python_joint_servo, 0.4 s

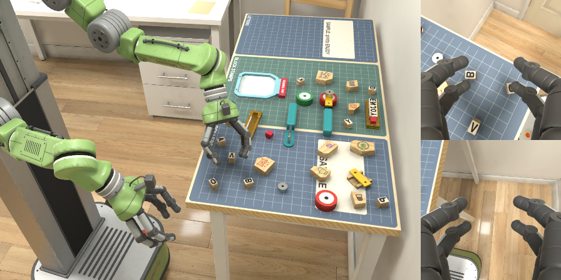R joints 17 -21 25 101 44 -86 84, 504 -247 137, 61 14 -78, 23 -97 0, 57, tips 18 -37 146, 18 36 147, -18 36 147, -18 -36 147. L joints -8 -12 51 52 52 -78 58, 566 13 118, 37 -51 -77, -82 -57 -1, 56, tips 18 36 147, 18 -36 147, -18 -36 147, -18 36 146. Torso joints 843. Base. Camera 827 -738 916, -28 68 -68, 94 33 -6
right.servo_j([0.295, -0.363, 0.439, 1.758, 0.768, -1.493, 1.463])
right.gripper.move(0.057)
right.move_thumb(0.018, -0.037, 0.146)
right.move_index(0.018, 0.036, 0.147)
right.move_middle(-0.018, 0.036, 0.147)
right.move_ring(-0.018, -0.036, 0.147)
left.servo_j([-0.137, -0.207, 0.890, 0.915, 0.912, -1.356, 1.018])
left.gripper.move(0.056)
left.move_thumb(0.018, 0.036, 0.147)
left.move_index(0.018, -0.036, 0.147)
left.move_middle(-0.018, -0.036, 0.147)
left.move_ring(-0.018, 0.036, 0.146)
torso.move(0.843)
base.move(0.000, 0.000, 0.000)

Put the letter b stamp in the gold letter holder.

right.servo_j([0.304, -0.390, 0.444, 1.788, 0.776, -1.497, 1.457])
right.move_thumb(0.018, -0.037, 0.147)
left.servo_j([-0.140, -0.247, 0.912, 0.948, 0.911, -1.363, 1.027])
left.gripper.move(0.057)
left.move_index(0.018, -0.037, 0.147)
left.move_middle(-0.018, -0.037, 0.147)
left.move_ring(-0.018, 0.036, 0.147)
base.move(0.053, 0.000, 0.000)
